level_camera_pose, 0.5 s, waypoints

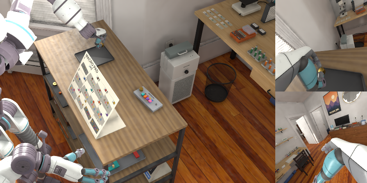R -139 1190 678, 60 58 55, 69 -4 -72, 119, tips 21 -14 152, 30 130 154, 6 130 155. L -208 1652 1866, 4 100 7, -37 7 -93, 7, tips 24 -37 133, 27 -74 135, 9 -55 82. Base. Camera 1702, 2 75 66, 100 -2 0
R465798420560558555569496428119t500500500i500500500m500500500 L448913716504600507463507407007t500500500i500500500m500500500 B500500500

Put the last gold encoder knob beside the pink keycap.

R465798419 L478901686544589486460505409000t500497499i501503499
